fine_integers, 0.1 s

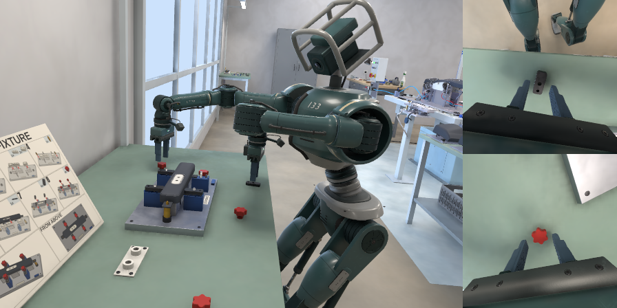R 569 -291 57, 0 0 -100, 50 87 0, 49. L 240 -114 37, 0 0 -100, 42 91 0, 40. Base. Camera 622 1113 482, -22 -94 -28, -98 21 7
56930,-29127,5667,8108,30323,10,4939,24001,-11360,3749,-6798,-30638,-62,3999,0,0,0

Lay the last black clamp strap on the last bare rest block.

56925,-29125,5663,8111,30324,11,4939,24104,-11457,2249,-6664,-30668,-61,3999,-10,-5,5
